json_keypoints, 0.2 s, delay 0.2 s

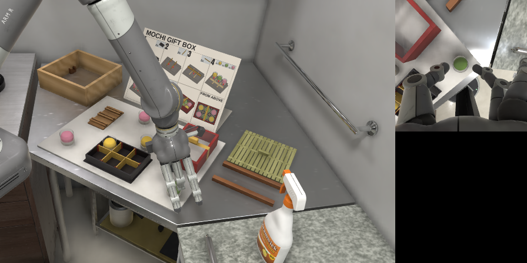R 412 -354 91, 13 -16 -98, -70 -72 2, 53, tips 0 -39 175, 30 125 157, 0 37 178, -30 124 157. Camera -260 -666 845, 73 29 -62, 45 -88 12
{"arm": {"points": [396.5, -334.3, 207.9, 437.8, -327.4, 89.6, 387.1, -379.9, 91.4], "thumb": [0.0, -39.2, 175.3], "index": [30.3, 124.6, 156.8], "middle": [0.0, 37.1, 177.9], "ring": [-30.3, 124.4, 157.2]}}

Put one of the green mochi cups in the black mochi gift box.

{"arm": {"points": [395.5, -333.9, 183.2, 436.8, -327.0, 64.9, 385.9, -379.5, 66.7], "thumb": [0.0, -38.8, 175.4], "index": [30.3, 124.7, 156.8], "middle": [0.0, 37.0, 177.9], "ring": [-30.3, 124.4, 157.4]}}
